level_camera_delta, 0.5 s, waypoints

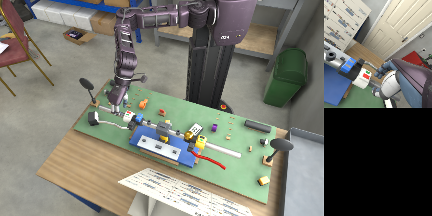R -195 694 511, 1 100 -1, -55 0 -83, 26, tips 7 22 103, 19 60 105, 6 62 106, -8 36 48, -18 35 44. Base. Camera 1725, -4 80 59, 100 5 0

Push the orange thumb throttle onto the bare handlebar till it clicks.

R521531577499490482504t505496501i501501500m499499500r500499506l500499505 B500500500
